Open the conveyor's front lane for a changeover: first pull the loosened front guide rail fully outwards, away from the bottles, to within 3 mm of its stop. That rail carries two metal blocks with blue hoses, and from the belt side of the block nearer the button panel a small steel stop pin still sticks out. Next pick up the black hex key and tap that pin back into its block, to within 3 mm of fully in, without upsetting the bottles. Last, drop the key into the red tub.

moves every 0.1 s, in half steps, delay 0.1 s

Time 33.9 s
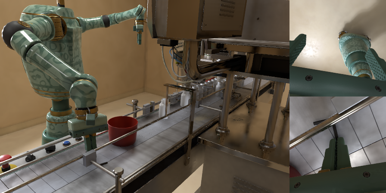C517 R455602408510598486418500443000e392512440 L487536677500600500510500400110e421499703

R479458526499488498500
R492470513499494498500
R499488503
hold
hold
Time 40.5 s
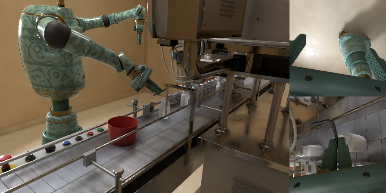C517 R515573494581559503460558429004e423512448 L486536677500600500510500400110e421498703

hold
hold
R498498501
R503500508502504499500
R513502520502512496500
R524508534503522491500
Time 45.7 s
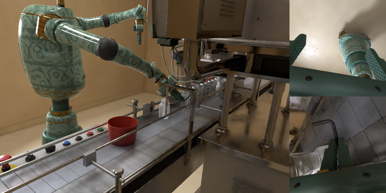C517 R547593528575566493437567459004e458526486 L487536677500600500510500400110e421498703

hold
hold
hold
R495500510
R493500512
R493500514
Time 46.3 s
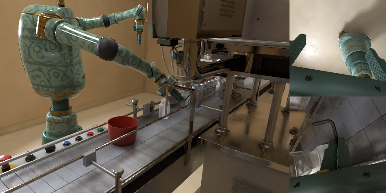C517 R546593528575566493437567459004e458526486 L487536677500600500510500400110e421498703

R493500514
R491502515
R489502516
hold
hold
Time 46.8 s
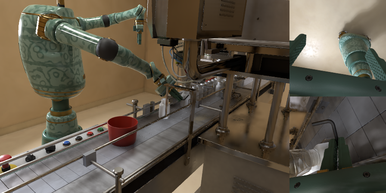C517 R545593529575566492438567459004e458527486 L487536677500600500510500400110e421498703

hold
hold
hold
hold
hold
hold
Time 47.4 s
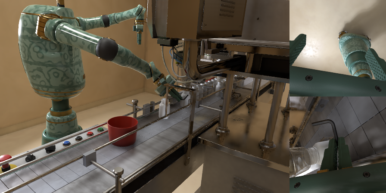C517 R545593529575566493438567459004e458527486 L486536677500600500510500400110e421498703

R510500493e504492502
R517498479
R510494472495504496500
R495492470490510492500
R476488470482516488500 L497498499
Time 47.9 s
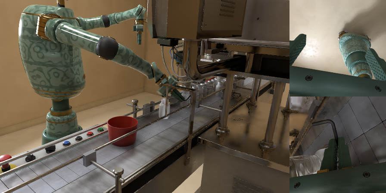C517 R547592525576564489438567459004e458526485 L487536677500600500510500400110e421498703

R466484470476518485500
R462482470474520481500
R460482471475520483500
R460478471479516485500
R460474468484506489500
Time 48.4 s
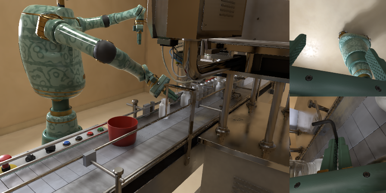C517 R536587516581547464441567455004e456529483 L486536677500600500510500400110e421498703

R460472464490496495500
R458468461497486499500e468468435 L499498498
R461468461503478505500
R464468463504474509500
R466470465505470511500
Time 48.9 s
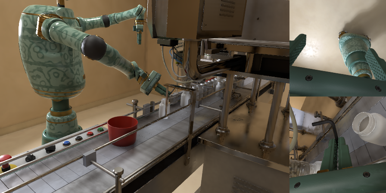C517 R526579507584547475447565445004e445521465 L486536677500600500510500400110e421498703

R464472463506466513500
R465476456503466515500
R467482452497468514500
R474488460495474510500
R483492470497480507500
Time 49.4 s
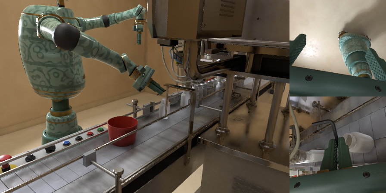C517 R517573496582558499458559431004e426512449 L486536677500600500510500400110e421499703

R490496485499490506500
hold
R500498500500500500500
hold
hold
R486498478499500498500
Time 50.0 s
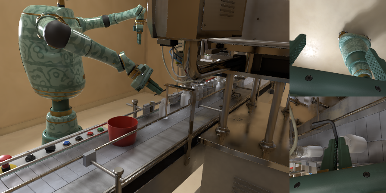C517 R516573494580559502460558429004e423511448 L486536677500600500510500400110e421498703

R469496456496500498500
R456496436496498498500
R448494424498498497500
R444494417497498495500
R444494417495500496500
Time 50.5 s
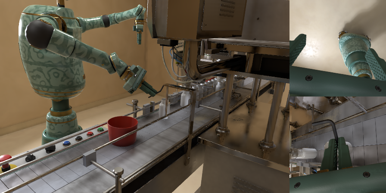C517 R506572479582557502462557427004e403512441 L486536677500600500510500400110e421498703

R444494417496500498500
R447492418496498498500
R446494416495498496500
R445494419497500495500
R447494422497500495500
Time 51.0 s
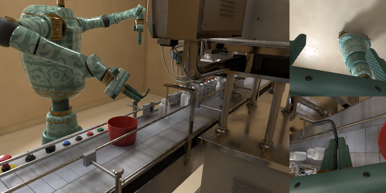C517 R490571456584555500464555424004e379509441 L486536677500600500510500400110e421499703

R448498424495500496500
R459512441
R472526461499500498500
R484536475
R490542485 L500500500
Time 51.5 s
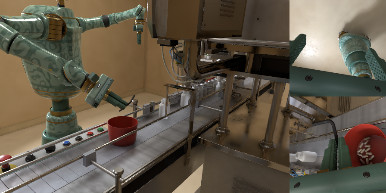C517 R479574440585552499466554423004e370510442 L486536677500600500510500400110e421499703

R492544491
R494538494
R496522498
hold
hold
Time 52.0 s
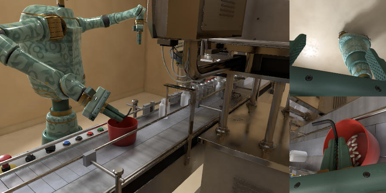C517 R478583438585552499466554423004e370516443 L486536677500600500510500400110e421499703

hold
R500500500500500500514
hold
hold
hold
